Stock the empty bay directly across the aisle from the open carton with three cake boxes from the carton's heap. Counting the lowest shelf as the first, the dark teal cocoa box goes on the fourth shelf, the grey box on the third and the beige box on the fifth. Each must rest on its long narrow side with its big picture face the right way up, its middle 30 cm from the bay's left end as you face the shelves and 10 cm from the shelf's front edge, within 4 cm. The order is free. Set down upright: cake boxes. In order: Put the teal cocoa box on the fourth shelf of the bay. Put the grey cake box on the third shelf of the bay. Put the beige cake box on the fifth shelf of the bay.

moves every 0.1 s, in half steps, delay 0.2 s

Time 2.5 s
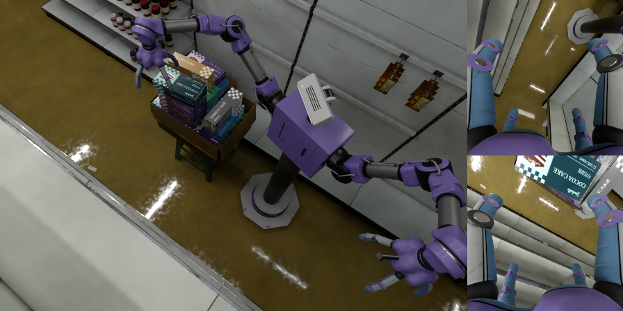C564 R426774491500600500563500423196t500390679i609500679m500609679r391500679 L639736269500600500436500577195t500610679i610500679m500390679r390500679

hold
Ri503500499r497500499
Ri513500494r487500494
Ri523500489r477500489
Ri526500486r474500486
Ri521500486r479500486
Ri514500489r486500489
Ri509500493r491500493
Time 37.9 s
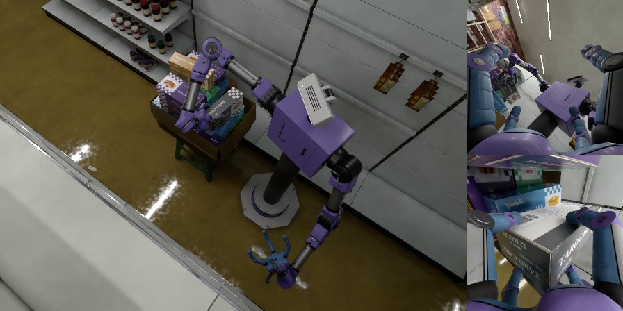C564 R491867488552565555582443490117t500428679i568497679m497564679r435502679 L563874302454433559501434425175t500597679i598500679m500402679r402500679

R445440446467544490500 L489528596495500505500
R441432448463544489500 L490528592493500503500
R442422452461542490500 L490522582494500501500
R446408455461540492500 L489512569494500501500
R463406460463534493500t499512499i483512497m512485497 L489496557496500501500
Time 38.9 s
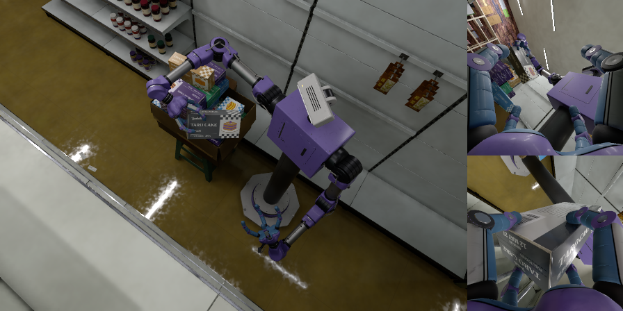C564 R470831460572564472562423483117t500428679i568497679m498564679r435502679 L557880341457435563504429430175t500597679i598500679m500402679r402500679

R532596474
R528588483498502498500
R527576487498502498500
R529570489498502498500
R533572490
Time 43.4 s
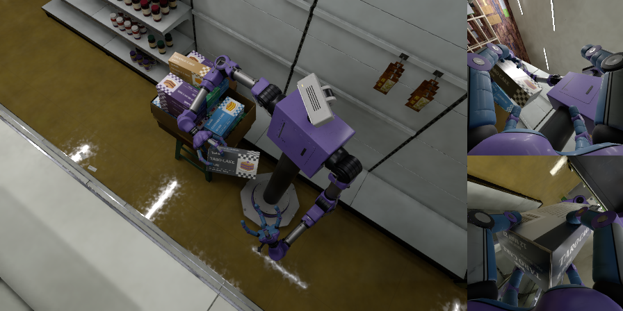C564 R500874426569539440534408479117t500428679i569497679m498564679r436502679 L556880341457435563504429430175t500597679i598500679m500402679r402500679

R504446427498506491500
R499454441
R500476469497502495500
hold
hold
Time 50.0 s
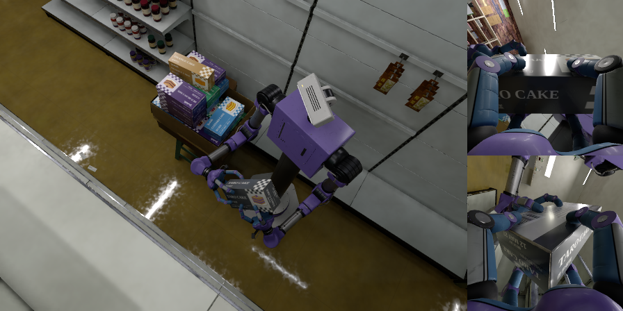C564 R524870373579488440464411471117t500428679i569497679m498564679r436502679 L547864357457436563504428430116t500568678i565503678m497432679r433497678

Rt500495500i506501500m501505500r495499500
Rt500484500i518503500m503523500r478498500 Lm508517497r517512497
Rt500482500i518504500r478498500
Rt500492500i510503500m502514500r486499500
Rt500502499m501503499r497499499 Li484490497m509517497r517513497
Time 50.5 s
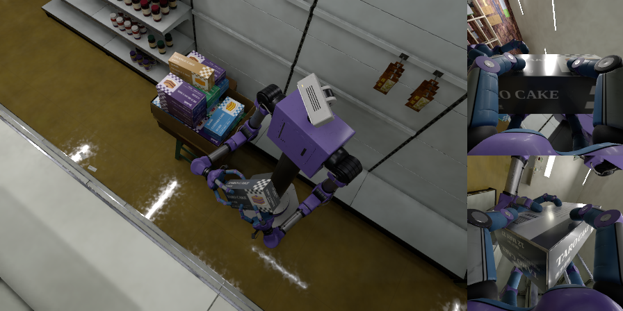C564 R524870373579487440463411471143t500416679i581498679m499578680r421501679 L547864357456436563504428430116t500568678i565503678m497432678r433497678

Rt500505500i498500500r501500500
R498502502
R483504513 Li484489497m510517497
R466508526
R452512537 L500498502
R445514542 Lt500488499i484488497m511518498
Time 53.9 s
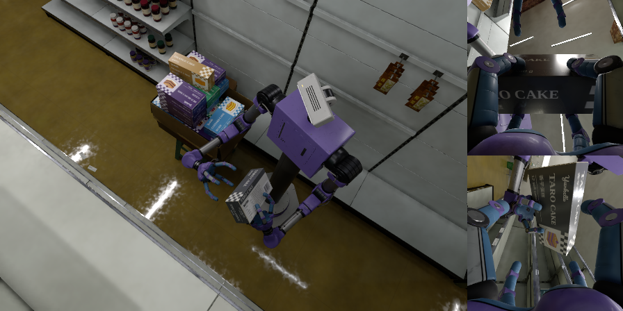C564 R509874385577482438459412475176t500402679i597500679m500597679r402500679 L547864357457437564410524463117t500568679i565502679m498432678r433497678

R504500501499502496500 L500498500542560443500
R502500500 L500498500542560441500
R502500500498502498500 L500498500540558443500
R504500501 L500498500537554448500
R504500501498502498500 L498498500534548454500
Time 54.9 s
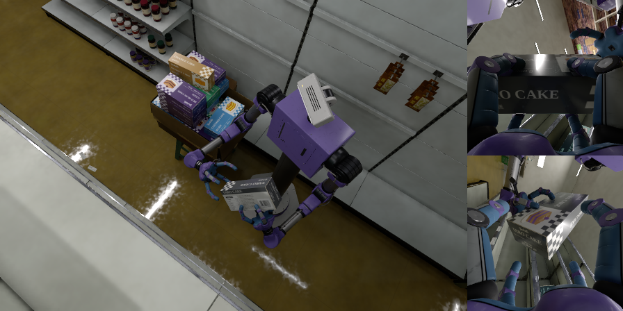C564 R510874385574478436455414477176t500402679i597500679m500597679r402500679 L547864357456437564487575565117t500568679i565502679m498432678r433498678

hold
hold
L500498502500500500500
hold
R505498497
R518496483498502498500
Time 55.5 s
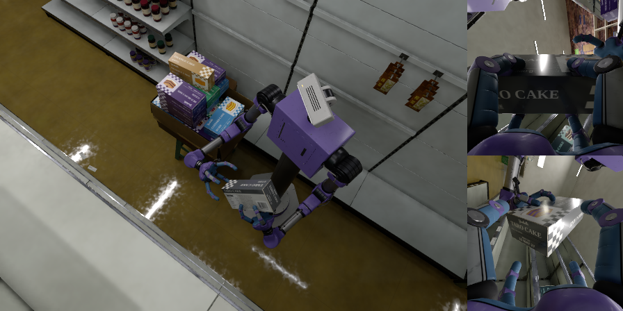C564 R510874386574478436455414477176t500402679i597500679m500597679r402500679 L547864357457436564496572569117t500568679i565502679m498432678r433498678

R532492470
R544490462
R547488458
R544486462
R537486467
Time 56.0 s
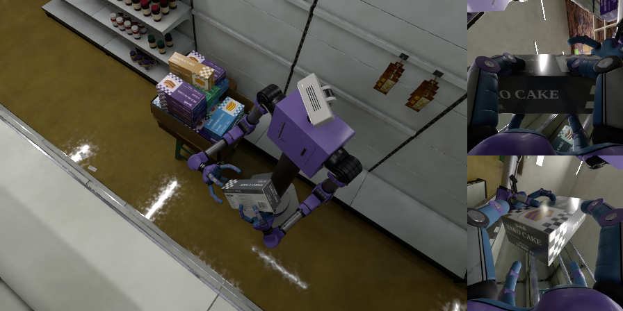C564 R515872381573477436454414478176t500402679i597500679m500597679r402500679 L547864357457436564496572569117t500568679i565502679m498432678r433498678

R530492473
R522494482
R512496492
hold
R500500500
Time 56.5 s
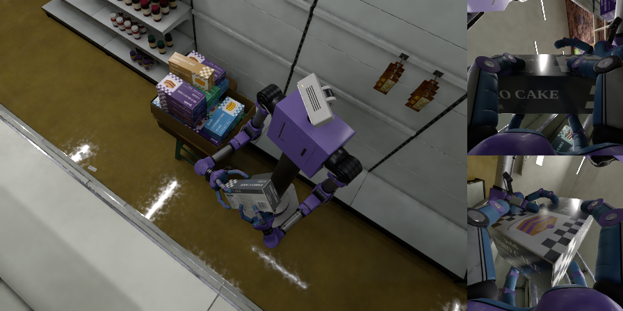C564 R526869371573477436454414478176t500402679i597500679m500597679r402500679 L547864357457436564496572569117t500568679i565502679m498432678r433498678

Rt500511500i493500500m500491500r508500500
Rt500514500i489500500m500488500r511500500
Ri489500500m500488500r511500500
Ri489500500m500488500r511500500
Rt500502500i489500500m500488500r511500500
Rt500503500i489500500m500488500r511500500
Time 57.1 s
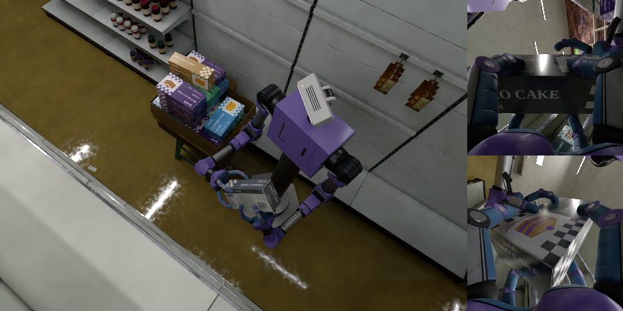C564 R526869371573477436454414478152t500415679i588500679m500586679r412500679 L547864357457437564496572569117t500568679i565502679m498432678r433498678

Rt500506500i489500500m500488500r511500500
Rt500508500i489500500m500495500r512500500
Rt500509500i495500500m500495500r505500500
Rt500509500i502501500m500499500r505500500
Rt500505500i499501500r501500500
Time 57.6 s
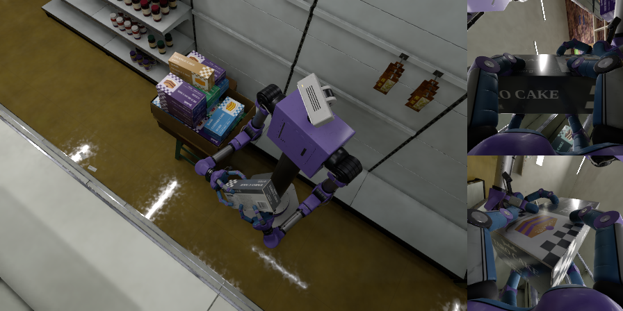C564 R526869371573477436454414478129t500422679i573499679m500570679r429500679 L547864357457437564496572569117t500568679i565502679m498432678r433498678

Ri490501499m500491500r509500499
Rt500508499i481500498m500483498r517499498
Rt500513498i477500496m501478496r522499496
Ri479502497m502481497r519498497
Ri482505497m504484497r517496497
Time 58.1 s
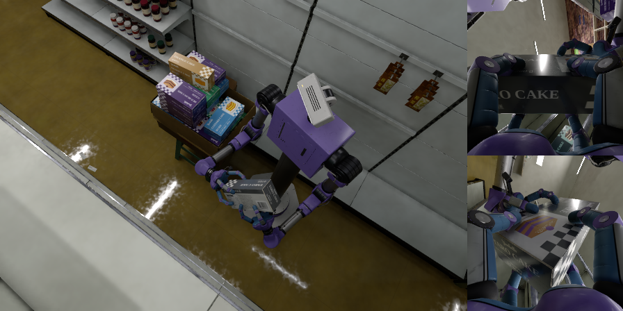C564 R526869371573477436454414478122t500427679i571499679m499568679r432501679 L547864357457436564496572569116t500568679i565502679m498432678r433498678

Ri483506498r516494497 L500498500
Rm505484498
Ri483507498m506484498r516493497
hold
hold
Ri483508498m507484497r516491497
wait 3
Ri483509498m508484497r516490497 Lt499492499i489496499m504511499r511504499
Lt500498500i497498500m502503500r503502500
Ri483510498m509484497r516489497 Lt500502500i502500500m500498500r498500500
R498500500 Lt500503500i504499500m501496500r497500500
Rm510484497r516488497 Lt500506500i509498500m502493500r494501500
R500500500 Lt500518500i522497500m503481500r482502500
Ri483512497r516487497 Lt500516500i519498500m503483500
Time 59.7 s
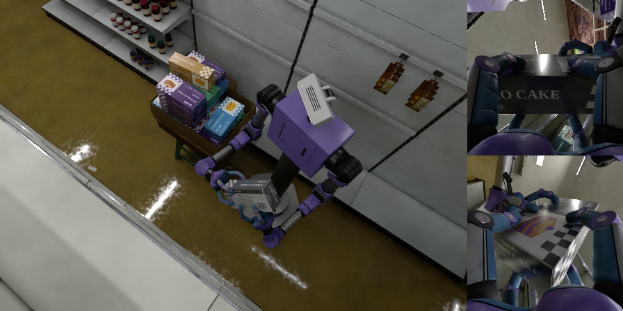C564 R526869371574477436454414478117t500428679i568497679m497565678r435502678 L547864357457436564496572569121t500571679i567504679m496430678r430497679

Lt500509500i511498500m502490500r490501500
Lt500501500m501498500r498501500
Rm512485497 Lt500498500m500501500
L503504496t500499500
L511516484
Ri482513497m513485497 L520530469
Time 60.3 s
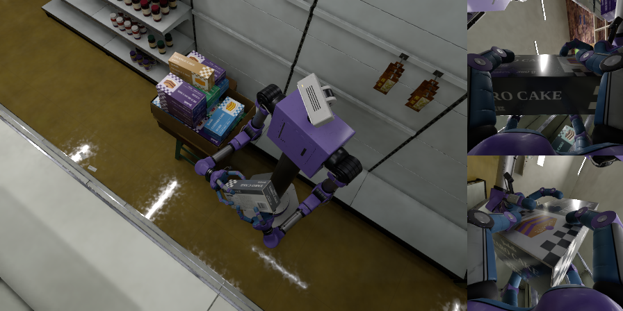C564 R526869371574478436455414478117t500428678i568497679m497565678r435501678 L547864357457436564496572569154t500587679i586500679m500413679r414500679

L528542459
L532546453
L531546455
L526538462
L514520480
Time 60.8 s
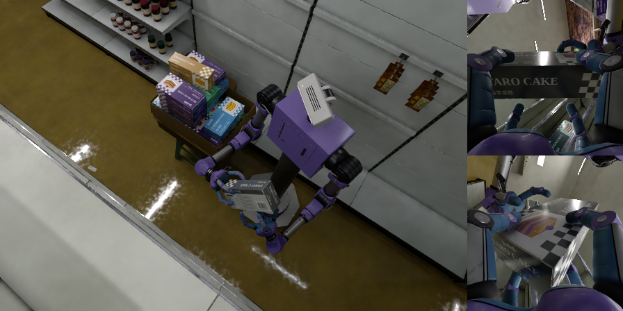C564 R526869371574478436455414478118t500428678i568497679m497565678r435501678 L551871350457436564496572569153t500586679i586500679m500414679r414500679

L503504494
hold
R500498500
R494500499500500500500 L503500493502500500500
R473506491508504502500 L516496472504502499500
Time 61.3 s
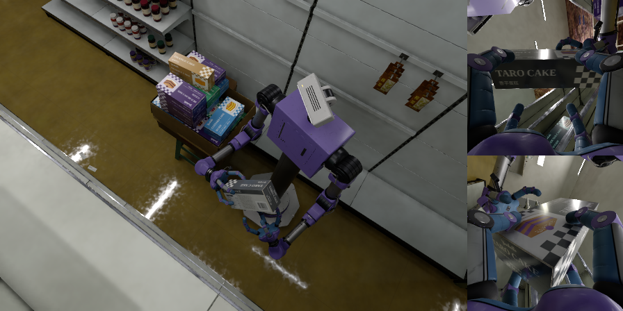C564 R526869371574478436455414478118t500428678i568497679m497565678r435501678 L556877343457436564496572569153t500586679i586500679m500414679r414500679

R451514482515506505500 L530490451509502498500
R434518475521508506500 L541486435511502498500
R423522469525512507500 L547484426513504496500
R412526460529516508500 L550484420515504497500
R405528455531520510500 L550484420515502497500
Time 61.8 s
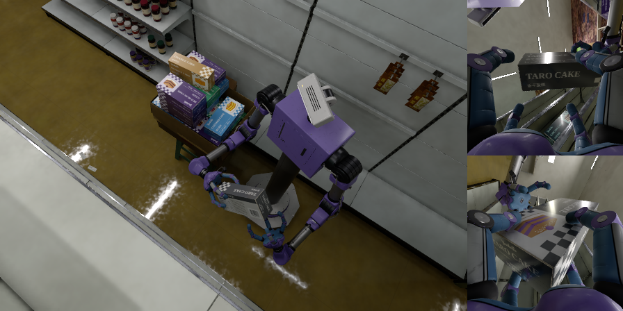C564 R514873367571491430458415469118t500428678i568497679m497565678r435501678 L563875332457433560498567574153t500586679i586500679m500414679r414500679

R399530454531522510500 L547484426515502497500
R397530453533524508500 L543484435513502498500
R395530455533526508500 L535486446511502498500
R394530459533528510500 L527490456508502500500
R397528466531528510500 L515494476
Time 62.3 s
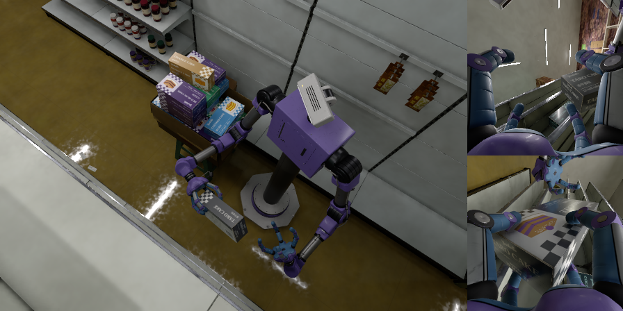C564 R487883355557519420458423452118t500428678i568497679m497565678r435501678 L575871312456428553503559581153t500586679i586500679m500414679r414500679

R402526471527528509500 L503498494502498500500
R411522476523526509500
R420520480521524506500
R430516482519522506500
R440514486517520507500
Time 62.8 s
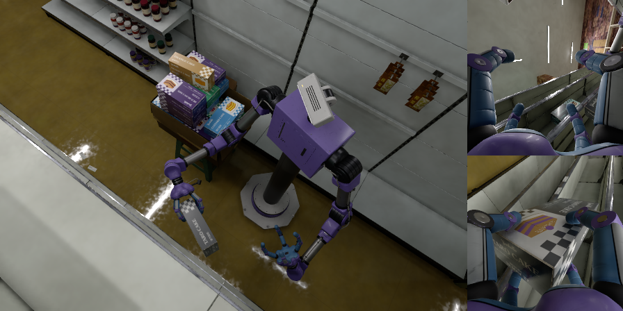C564 R460891347536545418452433443118t500428678i568497679m497565678r435501678 L578869307455427551503556583153t500586679i586500679m500414679r414500679

R449512488513518507500i483514497m513484497
R463508491509514504500
R481502494
hold
hold
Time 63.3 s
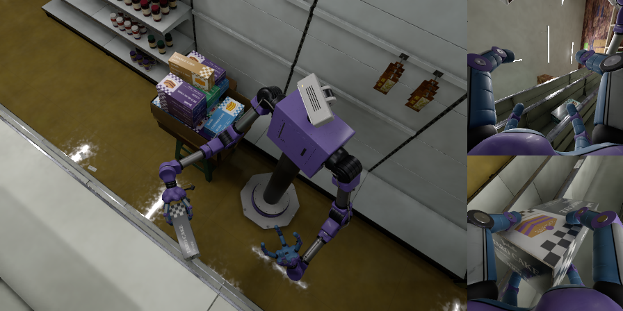C564 R446895344521558421447439441118t500428678i568497679m497565678r435501678 L578869307455427551503556583153t500586679i586500679m500414679r414500679

hold
hold
hold
R500496500
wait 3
R495498483
R491500464
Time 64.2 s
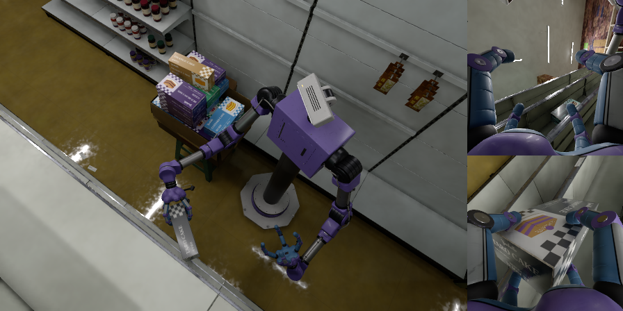C564 R446895343521558421447439441118t500428678i568497679m497565678r435502678 L578869307455427551503556583153t500586679i586500679m500414679r414500679

R488500449
R487500442
R484498438
R484500436498500500500
R483502440
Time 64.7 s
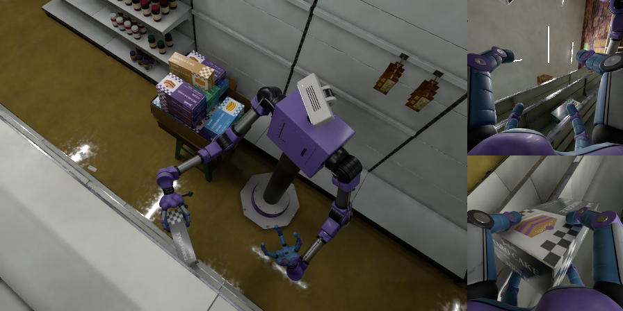C564 R444895335521558421447439441118t500428678i568497679m497565678r435501678 L578869307455427551503556583153t500586679i586500679m500414679r414500679

R486502444
R487502451
R490504457
R492510470
R493516482
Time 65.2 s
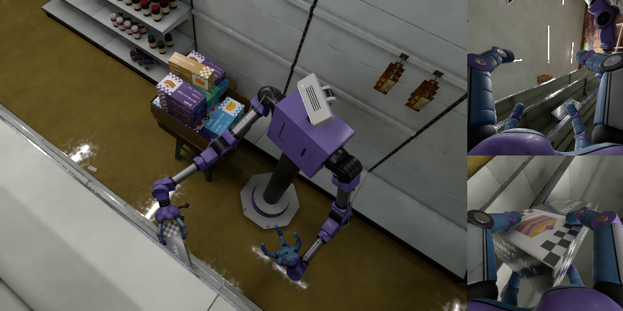C564 R439896317522557421447439441118t500428678i568497679m497565678r435501678 L578869307455427551503556583153t500586679i586500679m500414679r414500679

R498518491
R498514498t499509499i487505498m504488498r512496498
R500508500t500503500i496504500m503496500r504497500 L502500500
Rt500499500i501500500m500501500r499500500
Rt500497500i503501500m501503500r497499500
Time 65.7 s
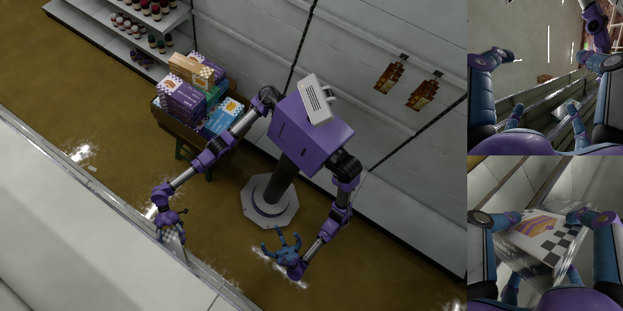C564 R438900312521558421447439441118t500428678i568497679m497565678r435502678 L578869307455427551503556583153t500586679i586500679m500414679r414500679

Rt500495500i505501500m501505500r496499500
Rt500483500i519503500m503522500r479498500
Rt500482500i518503500m504524500r477497500
Rt500492500i511503499m503515499r485498499
Rt500502500m501503499r497499499
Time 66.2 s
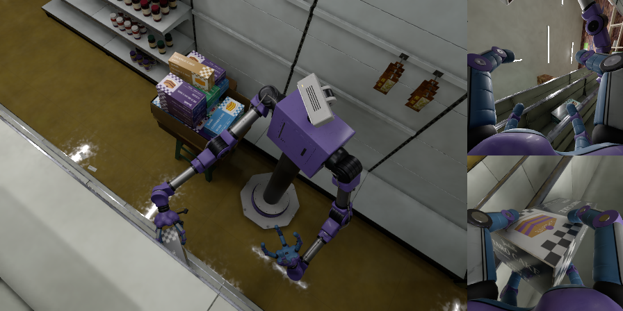C564 R438901312521557421447439442134t500420679i575497679m497573679r427502679 L578869307455427551503556583153t500586679i586500679m500414679r414500679

Rt500505500i499501500m500497500r502500500
hold
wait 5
R500502500
hold
hold
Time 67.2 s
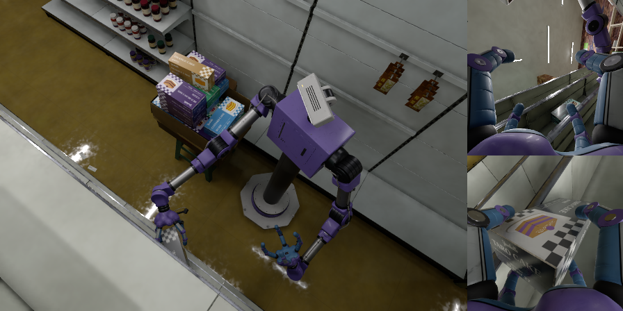C564 R438901313521557421447439442153t500414679i586500679m500586679r414500679 L578869307455427551503556583153t500586679i586500679m500414679r414500679

hold
R493490513
R487478526
R484470540
R485470544504502501500
R496488532510508502500
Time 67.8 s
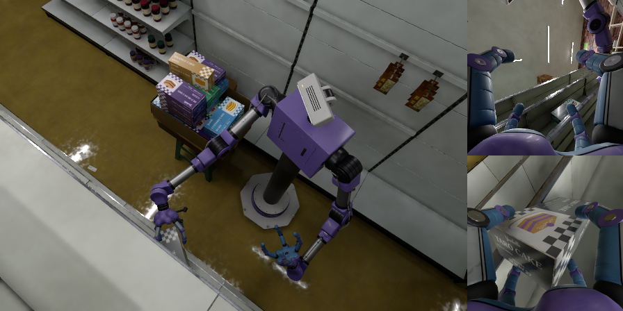C564 R437899315521557421447439442153t500414679i586500679m500586679r414500679 L578869307455427551503556583153t500586679i586500679m500414679r414500679

R506506511511514504500
R507506503501518506500
R507494505486518508500
R512488513480520506500
R518488514479522502500
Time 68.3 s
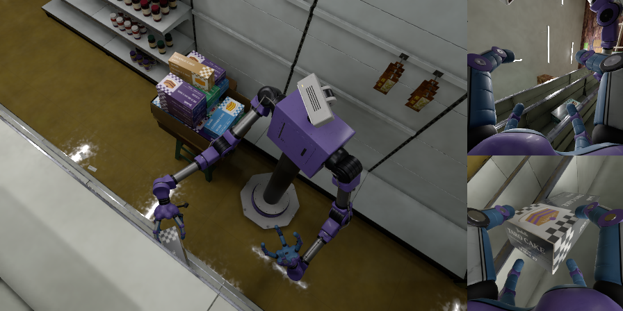C564 R436896322512562422443440444153t500414679i586500679m500586679r414500679 L578869307455427551503556583153t500586679i586500679m500414679r414500679

R526486511479522502500
R527484505481522502500
R513480496485518503500
R492480490487512504500
R474488487
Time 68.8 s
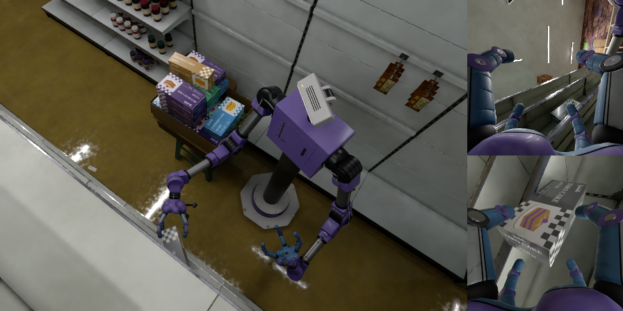C564 R440892324493548413437430467153t500414679i586500679m500586679r414500679 L578869307455427551503556583153t500586679i586500679m500414679r414500679

R466496487
R458500488500504500500
R453500491500508500500
R451500492500510502500
R451500492500512502500t500501500
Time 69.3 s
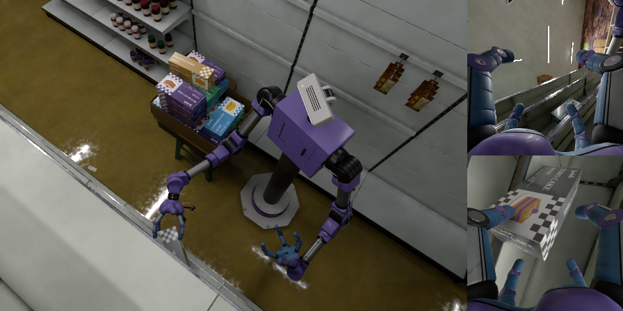C564 R433889321487543411436428475153t500414679i586500679m500586679r414500679 L578869307455427551503556583153t500586679i586500679m500414679r414500679

R453500491500512500500
R451498488500512500500
R452500486500512500500t500502500
R454500485500512500500t500502501
R455500481500514502500
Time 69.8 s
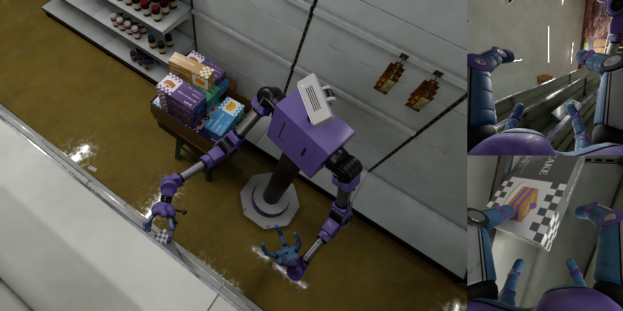C564 R420889319479543412434428481153t500413679i586500679m500586679r414500679 L578869307455427551503556583153t500586679i586500679m500414679r414500679

R457500479500514502500
R461500478500512500500t500501500
R463500481502512500500
R469500482502510500500
R475500483500508500500
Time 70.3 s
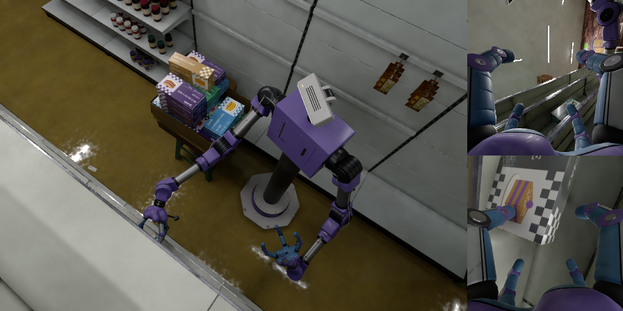C564 R407889314469542415432428489152t500415679i586500679m500586679r414500679 L578869307455427551503556583153t500586679i586500679m500414679r414500679

R479500484500508500500
R484500487
R491500492500504502500
hold
hold
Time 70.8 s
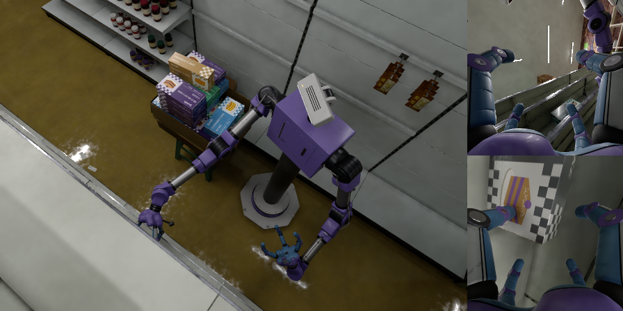C564 R401889310464543417431428493152t500415679i586500679m500586679r414500679 L578869307455427551503556583153t500586679i586500679m500414679r414500679

hold
R502498513500500500500t500493500i506500500m500506500r494500500
R507494528t500478499i518500500m500518500r482500500
R512492545t500478500i521500500m500521500r480500500
R513490558500500498500t500487501i517500500m500517500r483500500
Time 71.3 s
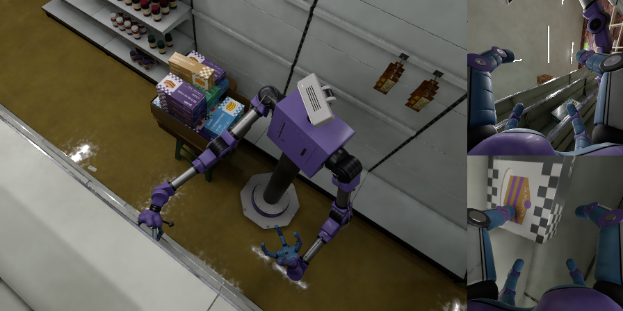C564 R400888310463542418432427493154t500414679i587500679m500587679r413500679 L578869307455427551503556583153t500586679i586500679m500414679r414500679

R507496587502500492500t500495501r492500500
R496502613505500487500t500496499
R479510637506502479500t500497499
R463512648509502473500t500500499
R452510660510504467500
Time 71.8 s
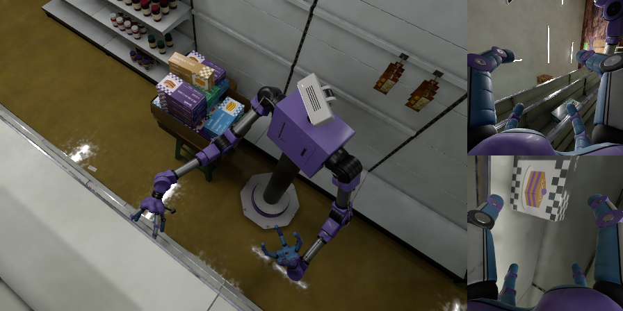C564 R402887331464546419428431492196t500391680i610500679m500610679r390500679 L578869307455427551503556583153t500586679i586500679m500414679r414500679

R449502665513506466500
R449486667513506466500
R451472668514508468500
R453458666516510471500
R456448665518512473500
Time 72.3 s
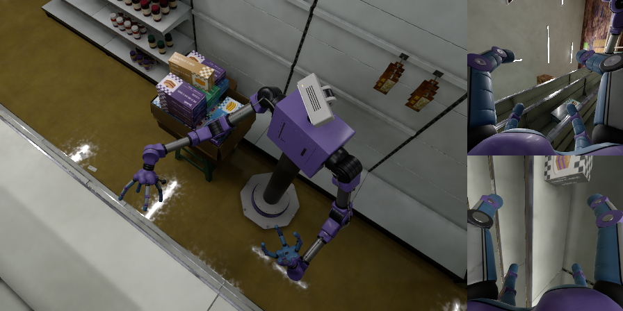C564 R391889373475563426411455491196t500390679i610500679m500610679r390500679 L578869307455427551503556583153t500586679i586500679m500414679r414500679

R458438663519514477500
R462434662520516481500
R469434661521518486500
R474436662520518490500
R482440664522518494500
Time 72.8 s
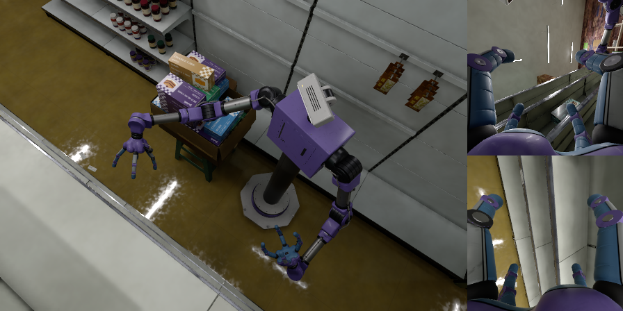C564 R381876417482578439403476498196t500390679i610500679m500610679r390500679 L578869307455427551503556583153t500586679i586500679m500414679r414500679

R490442667523516496500
R498448669523516498500
R505454670523516498500
R516462670525512499500
R525468666525510499500
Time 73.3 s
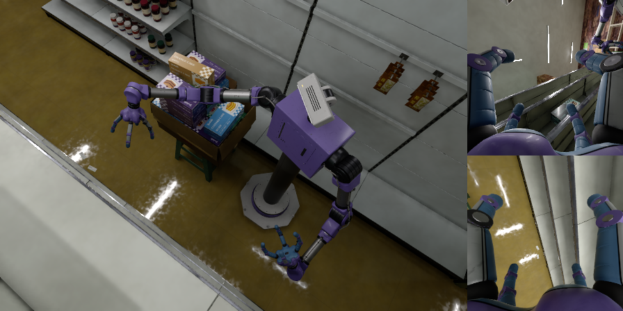C564 R377860462478589459402480510196t500390679i610500679m500610679r390500679 L578869307455427551503556583153t500586679i586500679m500414679r414500679

R528474646521508498500
R530480626517504495500
R531480612513504494500
R528458597509504496500
R525436582505504497500
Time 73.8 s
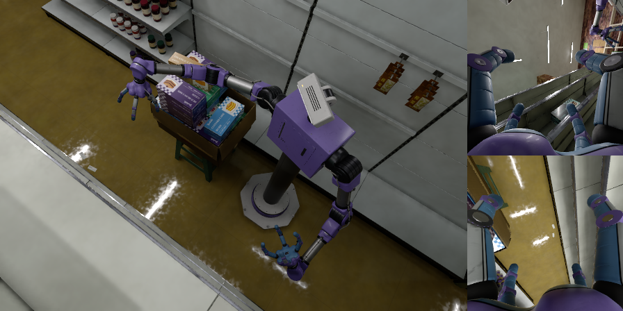C564 R383853504477595479403479514196t500390679i610500679m500610679r390500679 L578869307455427551503556583153t500586679i586500679m500414679r414500679

R521428571503506496500
R521426561503508496500
R519426551498508498500
R519426551498508498500
R524430556498508498500
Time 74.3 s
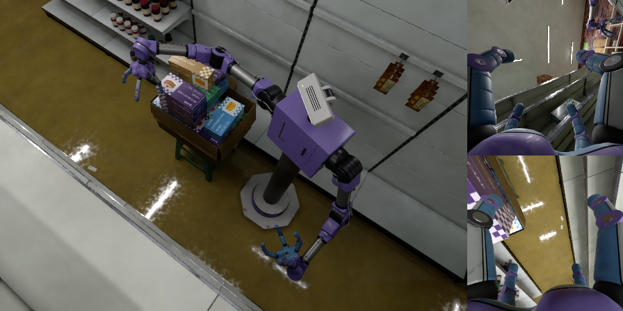C564 R389839524479597485403481517196t500390679i610500679m500610679r390500679 L578869307455427551503556583153t500586679i586500679m500414679r414500679

R529436559501508496500
R531438561500506498500
R532438563500506500500
R535446572498506500500
R540458585498510498500
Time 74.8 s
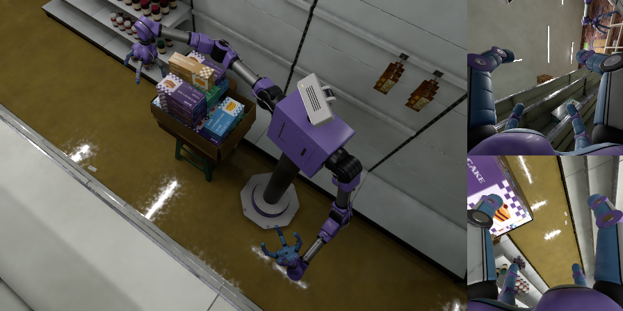C564 R396818541480597486405484525196t500390679i610500679m500610679r390500679 L578869307455427551503556583153t500586679i586500679m500414679r414500679

R541476583499514496500
R532500563500516492500
R526518546500518488500
R523524539499520484500
R525528540500526482500
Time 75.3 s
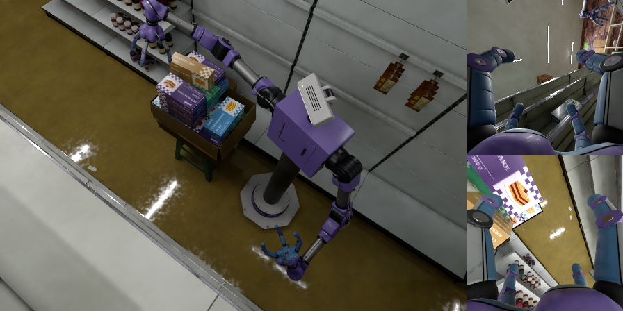C564 R405808561481597485407487535196t500390679i610500679m500610679r390500679 L578869307455427551503556583153t500586679i586500679m500414679r414500679

R527530540502528478500
R528532536500530478500
R530532532502530478500
R530532526502530480500
R528532522502530480500
